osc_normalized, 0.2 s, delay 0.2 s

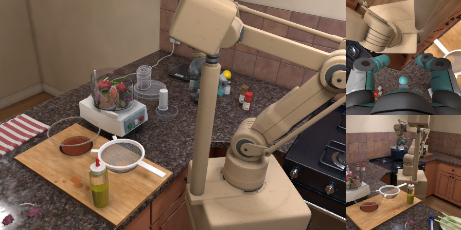R 113 148 1322, -25 -19 -95, 51 81 -29, 60, tips 0 -41 120, 35 20 120, -35 20 120. Camera -832 458 1842, 83 -17 -53, -17 -98 5

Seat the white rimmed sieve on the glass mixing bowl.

[-0.015, 0.284, -0.101, -0.056, 0.042, -0.129, 0.10, 0.000, 0.000, 0.000, 0.000, 0.000, 0.000, 0.000, 0.000, 0.000]
